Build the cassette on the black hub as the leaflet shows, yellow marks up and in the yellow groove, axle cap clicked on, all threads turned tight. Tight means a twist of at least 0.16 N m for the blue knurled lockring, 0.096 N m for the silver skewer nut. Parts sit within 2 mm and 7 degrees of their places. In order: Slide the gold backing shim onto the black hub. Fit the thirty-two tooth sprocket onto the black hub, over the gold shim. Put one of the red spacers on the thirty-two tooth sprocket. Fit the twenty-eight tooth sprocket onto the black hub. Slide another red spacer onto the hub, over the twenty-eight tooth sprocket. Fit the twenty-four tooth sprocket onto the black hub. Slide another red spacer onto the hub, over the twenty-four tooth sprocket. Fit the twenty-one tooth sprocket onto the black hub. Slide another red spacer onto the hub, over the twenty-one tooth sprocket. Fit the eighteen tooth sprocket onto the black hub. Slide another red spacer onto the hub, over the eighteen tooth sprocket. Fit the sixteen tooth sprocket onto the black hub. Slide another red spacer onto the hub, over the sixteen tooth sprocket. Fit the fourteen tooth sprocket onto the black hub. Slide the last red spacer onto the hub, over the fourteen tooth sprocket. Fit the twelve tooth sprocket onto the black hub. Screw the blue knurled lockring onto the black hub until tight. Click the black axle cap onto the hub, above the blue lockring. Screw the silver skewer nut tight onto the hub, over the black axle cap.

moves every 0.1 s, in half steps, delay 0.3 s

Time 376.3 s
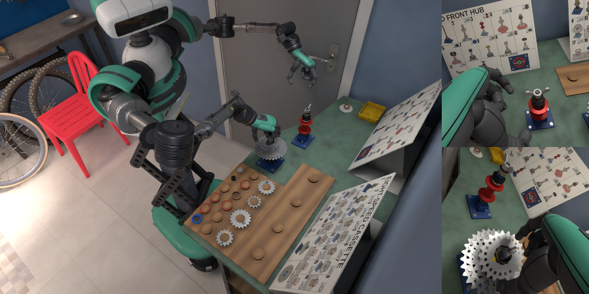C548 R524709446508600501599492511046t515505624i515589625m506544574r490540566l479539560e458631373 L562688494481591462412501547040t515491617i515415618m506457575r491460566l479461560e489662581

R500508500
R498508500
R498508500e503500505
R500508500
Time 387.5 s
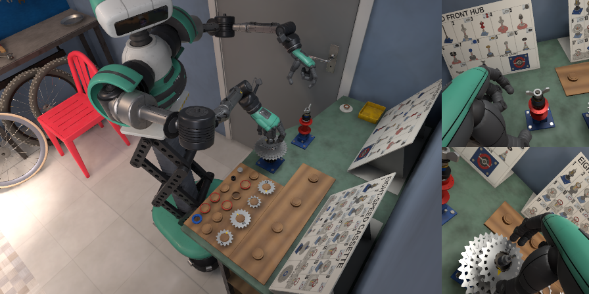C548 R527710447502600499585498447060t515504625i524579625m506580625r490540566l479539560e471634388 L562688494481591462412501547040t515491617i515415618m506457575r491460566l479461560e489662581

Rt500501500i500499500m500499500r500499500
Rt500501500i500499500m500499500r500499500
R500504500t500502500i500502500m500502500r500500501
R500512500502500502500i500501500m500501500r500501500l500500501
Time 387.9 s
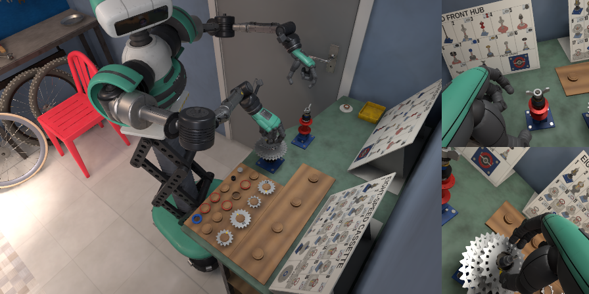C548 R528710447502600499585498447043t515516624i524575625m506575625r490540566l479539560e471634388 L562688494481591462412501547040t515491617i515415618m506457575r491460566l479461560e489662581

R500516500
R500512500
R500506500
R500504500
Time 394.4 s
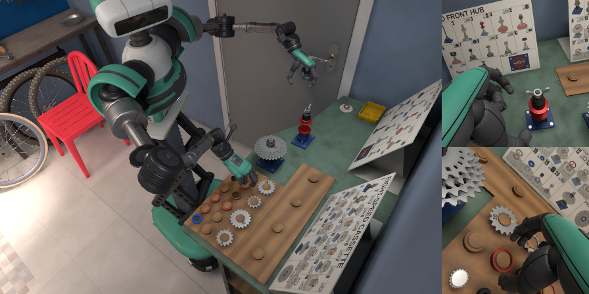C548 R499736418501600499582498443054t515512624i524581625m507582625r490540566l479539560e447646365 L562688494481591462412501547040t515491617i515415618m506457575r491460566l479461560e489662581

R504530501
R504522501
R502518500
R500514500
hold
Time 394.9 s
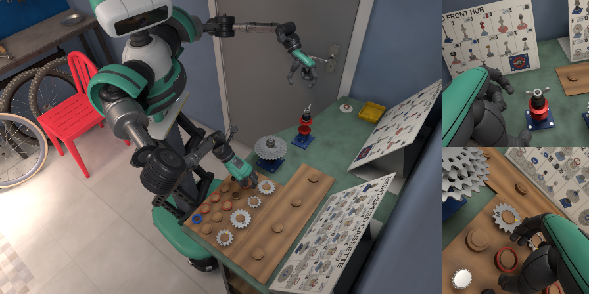C548 R499739418501600499582499443054t515512624i524581625m507582625r490540566l479539560e448649366 L562688494481591462412501547040t515491617i515415618m506457575r491460566l479461560e489662581

hold
hold
R500500500t500507500i500494500m500494500
Rt500512500i500489500m500489500
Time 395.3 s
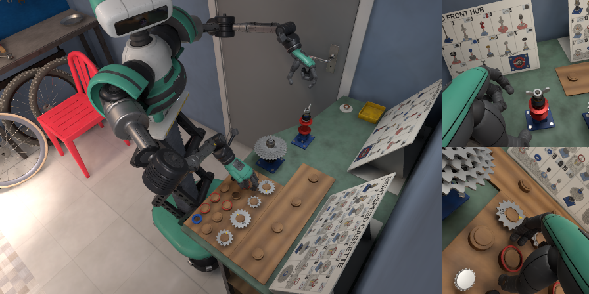C548 R499743418501600499582499443054t515512624i524581625m507582625r490540566l479539560e449650367 L562688494481591462412501547040t515491617i515415618m506457575r491460566l479461560e489662581

Rt500504500i500499500m500499500l500500499
Rt500508499i500497500m500497499r500500498l500500498
Rt500498500i500496500m500499500r500499500l500499500
Rt500502500i500497500m500497500r500499500
Rt500505499i500497499m500496499r500500499l501500499
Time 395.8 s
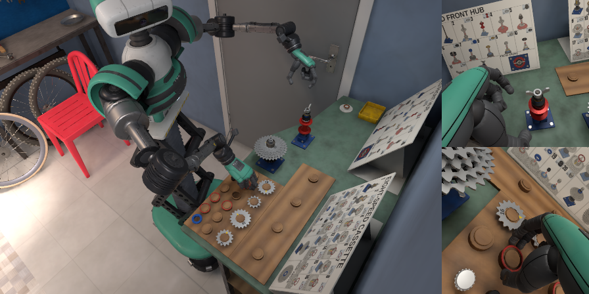C548 R500743418501600499582498443039t515520625i524574625m507574626r490540566l479539560e449650367 L562688494481591462412501547040t515491617i515415618m506457575r491460566l479461560e489662581

Rt501509499i500499500m500496499r500500497l501501497
Rt500505499i499500500m500498499
Rt500507499i499498500m500496499r500500497l501500497
Rt500507499i499496499m500495499r500500497l500500498
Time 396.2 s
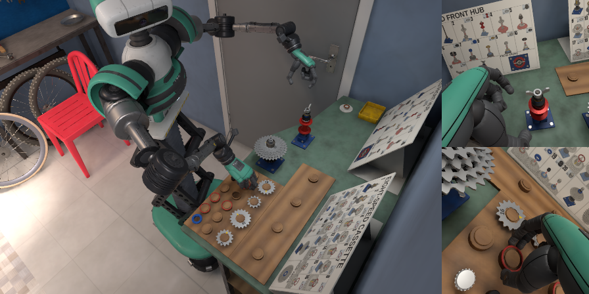C548 R500743418501600499582498443038t515521624i524572625m507574625r490540565l479539559e449650367 L562688494481591462412501547040t515491617i515415618m506457575r491460566l479461560e489662581

Rt500508499l500500498
Rm499494499r500500497l500500498
Ri500497500l500501498
Rt500509498r500501497l500501498
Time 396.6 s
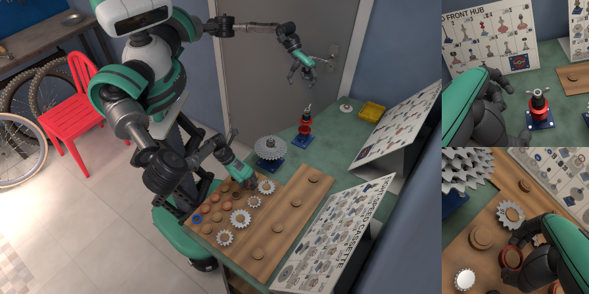C548 R500743418501600499582498443036t515522624i523572625m507574625r490540561l479539555e449650367 L562688494481591462412501547040t515491617i515415618m506457575r491460566l479461560e489662581

R498496498m500495499l500501498
R498488498
R500476500t500509498i500496499r500501499l500501499
R500462500m500494498l500501499e493478491
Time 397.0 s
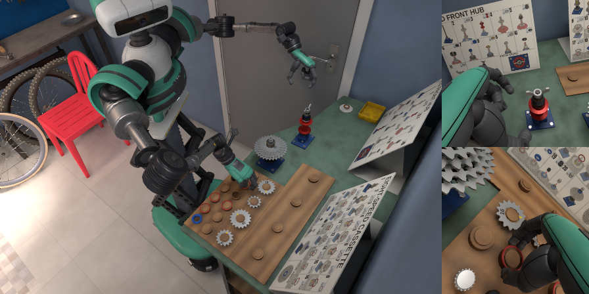C548 R500743418501600499582498443036t515522624i523572625m506573625r490540559l479540553e449650367 L562688494481591462412501547040t515491617i515415618m506457575r491460566l479461560e489662581

R502442500t500510498r499501499e492468488
R504422503r499501499e488458486
R510408512t500511498r499502499e493458491
R522404524e510454502
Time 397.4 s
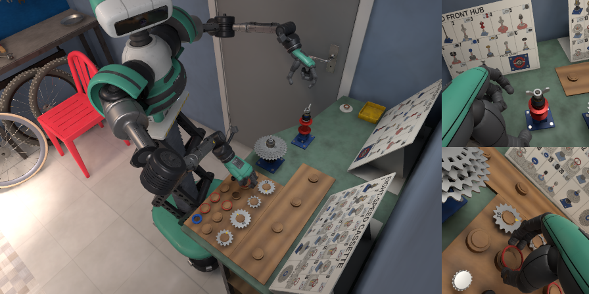C548 R499739418501600499582498443035t515522624i524571625m506573625r490541557l478541551e447648366 L562688494481591462412501547040t515491617i515415618m506457575r491460566l479461560e489662581

R533410536m500494499
R543414546
R550426555
R556438562e560474551
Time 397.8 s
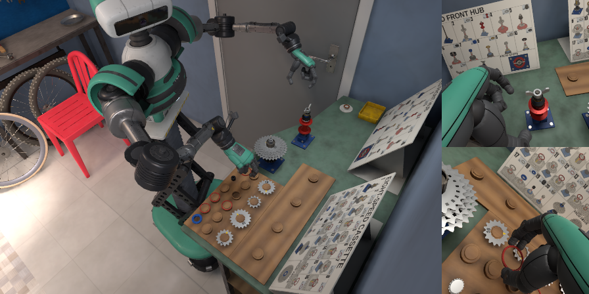C548 R502721420502600499582498443035t515522624i524571625m506573625r490543556l478542551e447640364 L562688494481591462412501547040t515491617i515415618m506457575r491460566l479461560e489662581

R561456569e565482560
R567474574e566494568
R561496569e558506566
R551512557e547510561
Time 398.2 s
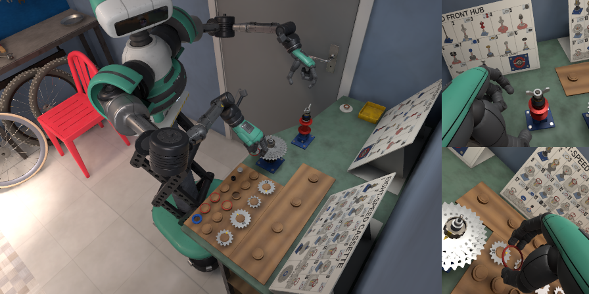C548 R512706431501600499582499443035t515522624i524571625m506574626r490543556l478542551e456633371 L562688494481591462412501547040t515491617i515415618m506457575r491460566l479461560e489662581

R536528540
R522542524
R511546510
R504542503
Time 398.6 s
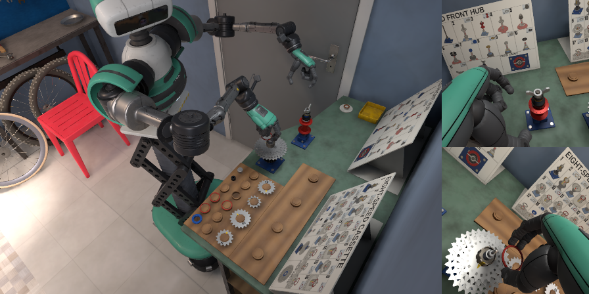C548 R524703445500600499582499443035t515522624i524571625m506574626r490543556l478542551e468633385 L562688494481591462412501547040t515491617i515415618m506457575r491460566l479461560e489662581

R500528500502500500500
R498514500
hold
hold
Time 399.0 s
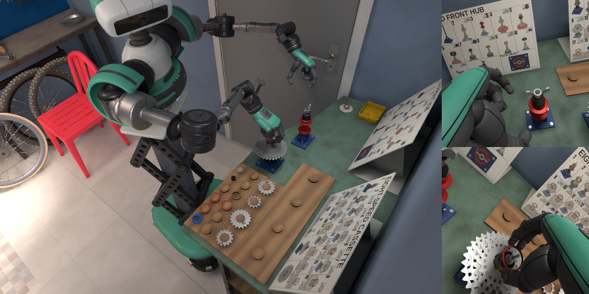C548 R527712448501600499582499443035t515522624i524571625m506574626r490543556l478542551e472638389 L562688494481591462412500547040t515491617i515415618m506457575r491460566l479461560e489662581

hold
R500502500496500499500
R500506502494500499500
R499508504494500499500
R500506502
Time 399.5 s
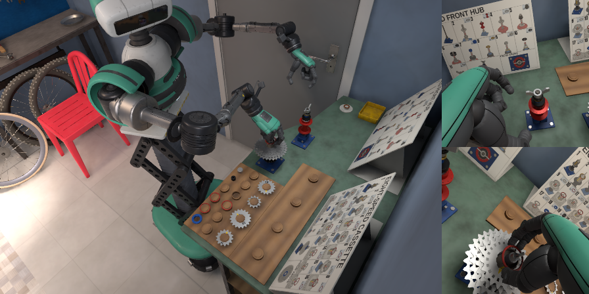C548 R527714448500600500582500443035t515522624i524571625m506574626r490543556l478542551e471640389 L562688494481591462412501547040t515491617i515415618m506457575r491460566l479461560e489662581

R500504498
hold
R501502496
R500502498
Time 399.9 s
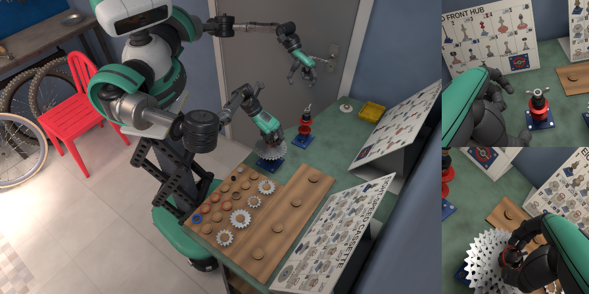C548 R527715448501600496582497443035t515522624i524571625m506574626r490543556l478542551e472640391 L562688494481591462412501547040t515491617i515415618m506457575r491460566l479461560e489662581

R500504500
R500506502
hold
hold
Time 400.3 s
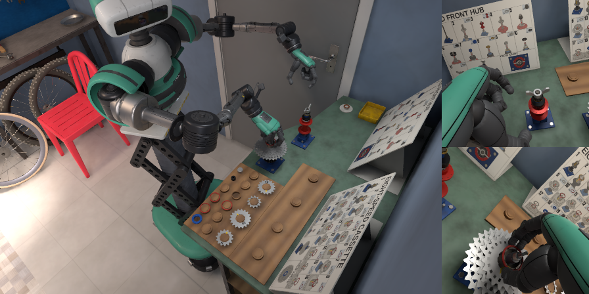C548 R527716448501600496582497443035t515522624i524571625m506574626r490543556l478542551e472640391 L562688494481591462412501547040t515491617i515415618m506457575r491460566l479461560e489662581

hold
R498506500e503496505
R500512500i499496499m501493498
R500510500
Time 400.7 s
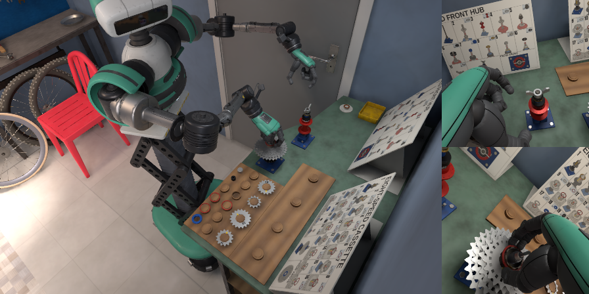C548 R527717448501600496582497443035t515522624i524571625m506574626r490543556l478542551e472641391 L562688494481591462412501547040t515491617i515415618m506457575r491460566l479461560e489662581

hold
hold
Rt500508499i499497500m500495499
Rt500503500i500499500m500498500
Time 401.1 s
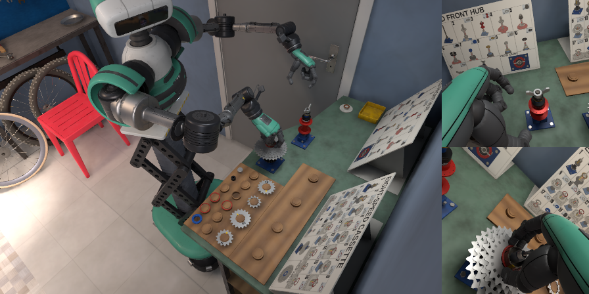C548 R527719448501600496582497443035t515522624i524571625m507573626r490543556l478542551e473641392 L562688494481591462412501547040t515491617i515415618m506457575r491460566l479461560e489662581

Rt500499500i500501500m500501500
Rt500499500i500501500m500501500
Rt500498500i500502500m500502500
Rt500498500i500502500m500502500
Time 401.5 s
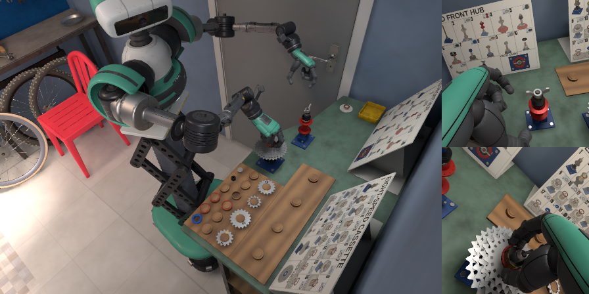C548 R527718448501600496582497443036t515521624i524572625m507574626r490543556l478542551e473641392 L562688494481591462412501547040t515491617i515415618m506457575r491460566l479461560e489662581

Rt500494500i500505500m500505500r500499501l500499501
Rr500499502
Ri500504500m499502499r500498506l501498505
Rr500499504l501499503
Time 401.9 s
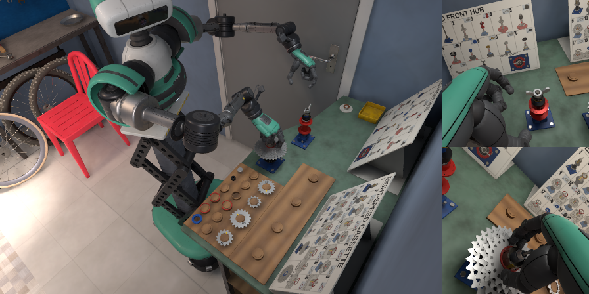C548 R527718448501600496582497443041t515519624i524574625m507576626r490543556l478542551e473641392 L562688494481591462412501547040t515491617i515415618m506457575r491460566l479461560e489662581

Rl501499506
Rr501498503
Rr501498503l500499504
Rr500499503l500500502
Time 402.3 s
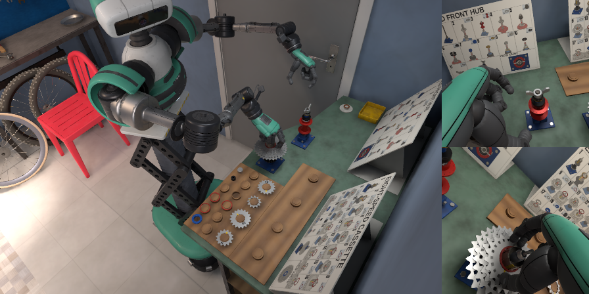C548 R527719448501600496582497443049t515515624i524579625m506579625r490541561l478540555e473641392 L562688494481591462412501547040t515491617i515415618m506457575r491460566l479461560e489662581

hold
R500496500t500497500i500503500m500503500r500501501
R500476500t500492500i500509500m500508500r500501501
R499450496500498500500t500486500i500514500m500513500r500501501
R491426482502496500500t500484500i500515500m500516500r500500501
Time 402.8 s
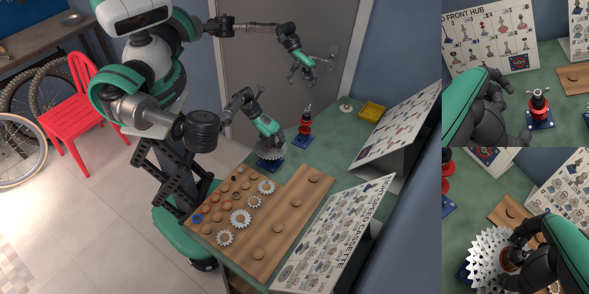C548 R527719448501600496582497443050t515514624i524579625m506579625r490539564l478539559e473641392 L562688494481591462412501547040t515491617i515415618m506457575r491460566l479461560e489662581

R482420462502496500500i500511500e469454452
R467444434500496500500e452460435
R454478411500496502500e431478415
R448502398502496502500e416492411
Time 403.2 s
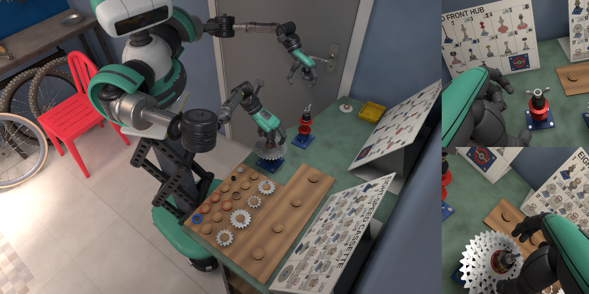C548 R527710447501600497583497444076t515501625i524593625m506592625r490540565l478539560e471637388 L562688494481591462412500547040t515491617i515415618m506457575r491460566l479461560e489662581

R448518398502496502500e408506418
R452524401500496500500e406506430
R451534403500496500500
R449544404500496502500
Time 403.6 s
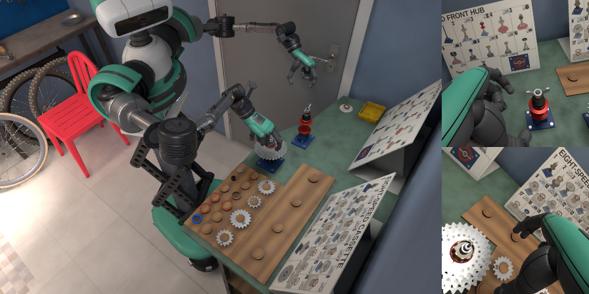C548 R520702433501600497584498446088t515495624i524599625m506598625r490540566l478539560e458632373 L562688494481591462412501547040t515491617i515415618m506457575r491460566l479461560e489662581

R451542407500496500500
R451542407500496500500
R451544405502496500500
R454548409502496500500
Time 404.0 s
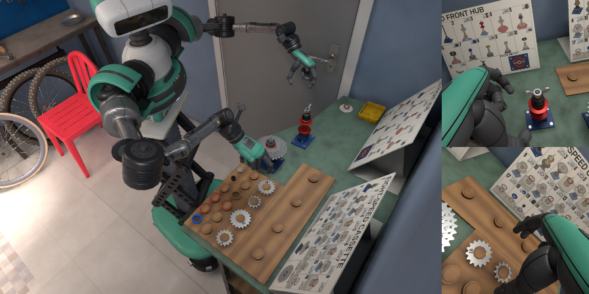C548 R509709413501600498586498449088t515495624i524599625m506598625r490540566l478539560e437634359 L562688494480591462412500547040t515491617i515415618m506457575r491460566l479461560e489662581

R459554418502496500500
R468566438500496500500
R477574456
R488566478500498500500
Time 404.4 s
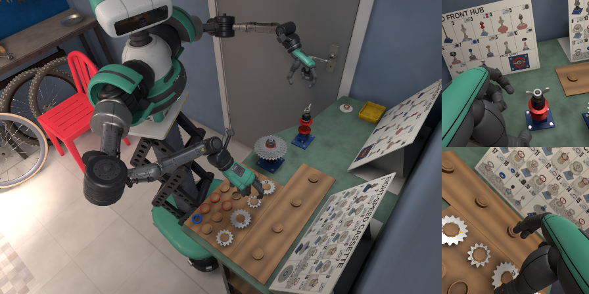C548 R498719391501600499588499452088t515495624i524599625m506598625r490540566l478539560e414639354 L562688494481591462412501547040t515491617i515415618m506457575r491460566l479461560e489662581

R495550491
R498528500e502516500
Re500508500
hold
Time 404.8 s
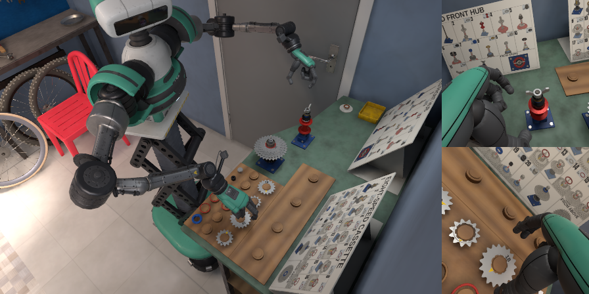C548 R493733381501600499589499454088t515495624i524599625m506598625r490540566l478539560e408642353 L562688494481591462412501547040t515491617i515415618m506457575r491460566l479461560e489662581

hold
R500512500
R500524500
R498528500
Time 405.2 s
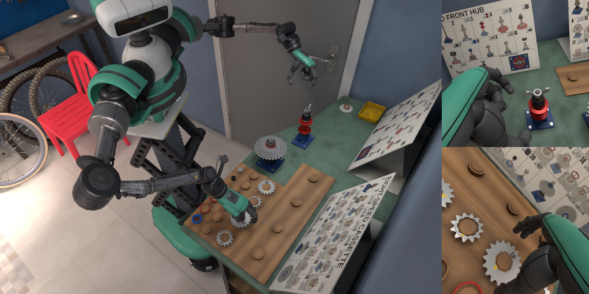C548 R493736381501600499589499454088t515495624i524599625m506598625r490540566l478539560e409643354 L562688494481591462412501547040t515491617i515415618m506457575r491460566l479461560e489662581

R498522500500500498500
R498518500
R498514500
hold
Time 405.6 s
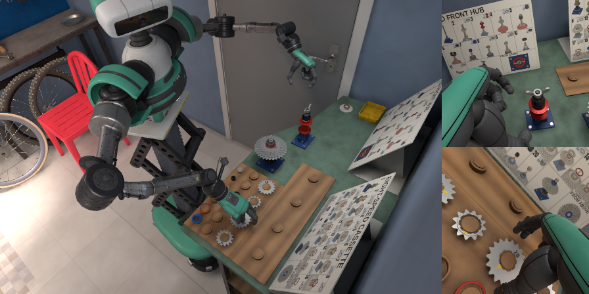C548 R493739381501600499589499454088t515495624i524599625m506598625r490540566l478539560e411645354 L562688494481591462412501547040t515491617i515415618m506457575r491460566l479461560e489662581

R500502500
hold
hold
Rt500505500i500495500m500494500
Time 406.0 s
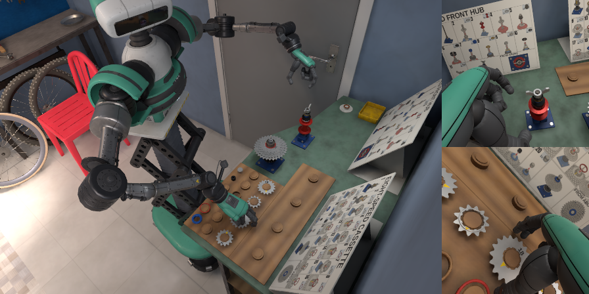C548 R492743381502600500589498454088t515495624i524599625m506598625r490540566l478539560e412646354 L562688494481591462412501547040t515491617i515415618m506457575r491460566l479461560e489662581

R502500500t500510500i500490500
Rt500504500i500496500m500494500
Rt500504500i500496500m500495500
Ri500499500m500499500
Rt501507500i500497500m500497500r500501498l501500498
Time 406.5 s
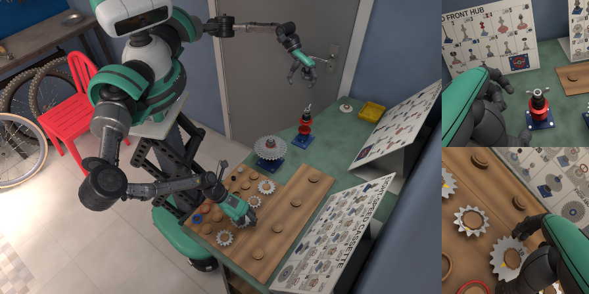C548 R493743381502600500589498454075t515502625i524592625m506593625r490540566l478539560e412646354 L562688494481591462412501547040t515491617i515415618m506457575r491460566l479461560e489662581

Rr500500497
Rt500507500i500496500m500496500l501500497
Rm500495500r500500497
R500492500r500500497l500500498
R498480500500498500500r500500497l500500498
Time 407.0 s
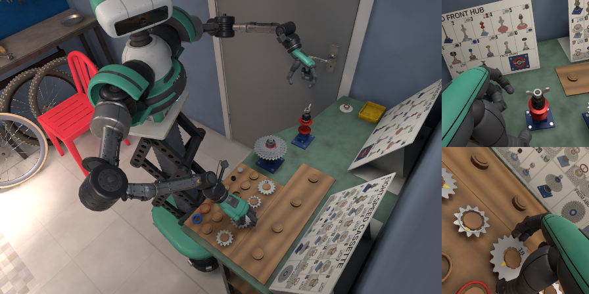C548 R493743381502600500589498454073t515503624i524591625m506592625r490540564l479539558e412646354 L562688494481591462412501547040t515491617i515415618m506457575r491460566l479461560e489662581

R500464500500496500500
R500448502500496500500t500499500i500499500m500500501r500500503l500500502
R505424507500494500500t500497500i500501500m500501500
R508416513500492500500
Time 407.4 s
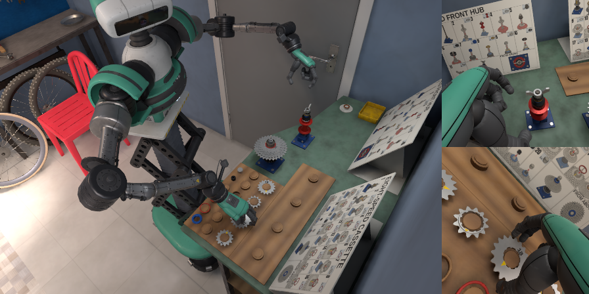C548 R493742381502600500589498454072t515503624i524590625m506590625r491540561l479539556e411645354 L562688494481591462412500547040t515491617i515415618m506457575r491460566l479461560e489662581

R506446511r500500502l500500502
Rr500500502
R500500500l500500502
Rr499500502
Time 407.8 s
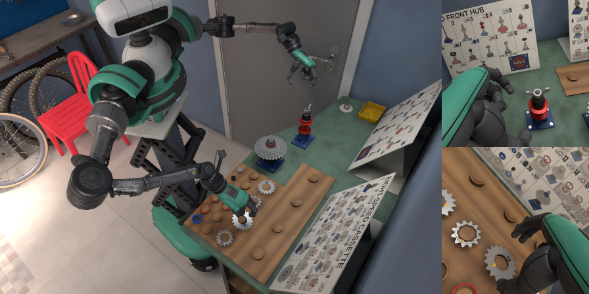C548 R494728382502600500591498458067t515506624i524588625m506588625r491540563l479539557e404642354 L562688494481591462412501547040t515491617i515415618m506457575r491460566l479461560e489662581

Rt500498500i500502500m500502500
R500496498502492500500t500492500i500508500m500508500
R501494496504484501500t500490500i500510500m500510500
R502496490506474501500i500507500
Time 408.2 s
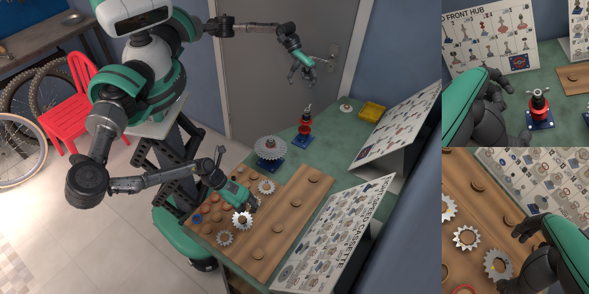C548 R494726383502600500591498459068t515506624i524588625m506588625r490540565l479539559e404641354 L562688494481591462412500547040t515491617i515415618m506457575r491460566l479461560e489662581

R502498488508466503500
R503500484508462503500
R503502484510462502500
R502506486510462502500
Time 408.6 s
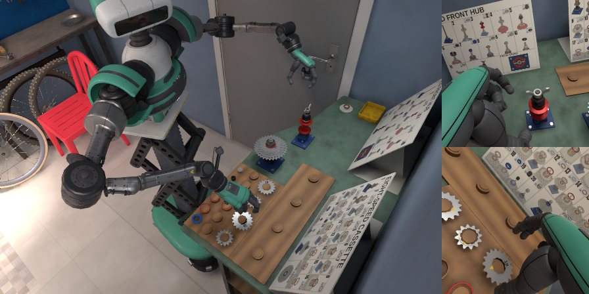C548 R494725382501600502595500469086t515496624i524598625m506597625r490540566l478539560e401641354 L562688494481591462412501547040t515491617i515415618m506457575r491460566l479461560e489662581

R502508490508462501500
R501510494508460503500
R501514496508460503500
R502514498510460502500
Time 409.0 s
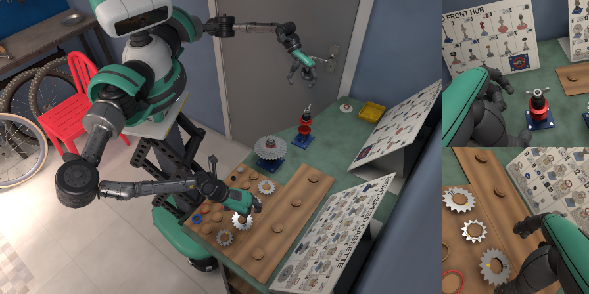C548 R494726380497600509600503496088t515495624i524598626m506598625r490540566l478539560e398640354 L562688494481591462412501547040t515491617i515415618m506457575r491460566l479461560e489662581

R500516500510462502500
R500516498510462504500
R502516500508460503500
R502516500508460503500
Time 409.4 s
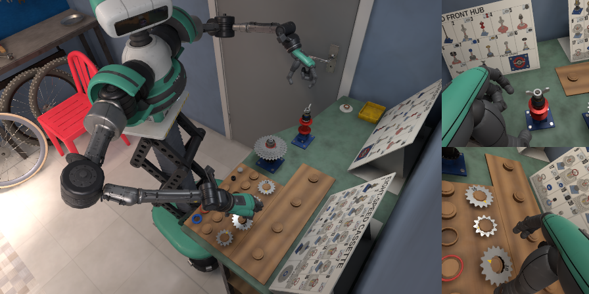C548 R494728379493599512598504520088t515495624i524598626m506598625r490540566l478539560e402641354 L562688494481591462412501547040t515491617i515415618m506457575r491460566l479461560e489662581

R502516500510460502500
R502516500510462502500
R500516500510462502500e548514506
R500516500508462503500e549510508
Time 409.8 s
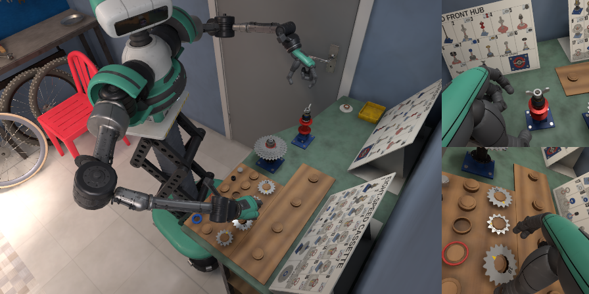C548 R495731379486598516587504550088t515495624i524598626m506598625r490540566l478539560e410642354 L562688494481591462412501547040t515491617i515415618m506457575r491460566l479461560e489662581

R500516500508464503500e549512510
R502512500506472503500
R502506500504480501500
R500502500502488500500
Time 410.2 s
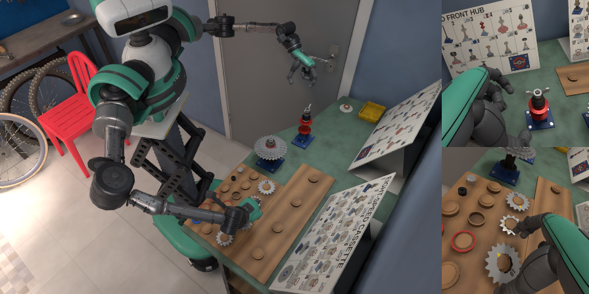C548 R495734379481597519572501569088t515495624i524598626m506598625r490540566l478539560e419645355 L562688494481591462412501547040t515491617i515415618m506457575r491460566l479461560e489662581

hold
hold
hold
R500500500
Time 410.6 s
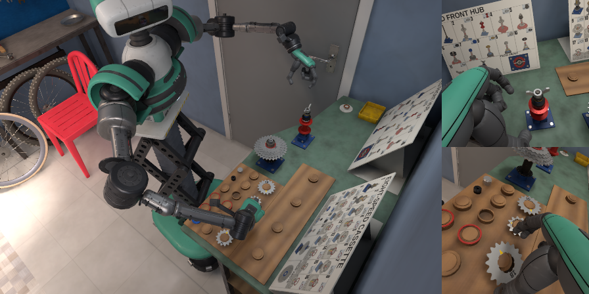C548 R495736379477596518558498582088t515495624i524598626m506598625r490540566l478539560e425648356 L562688494481591462412500547040t515491617i515415618m506457575r491460566l479461560e489662581

R500506500
R498518500
R496526501
R496524501
R498518500
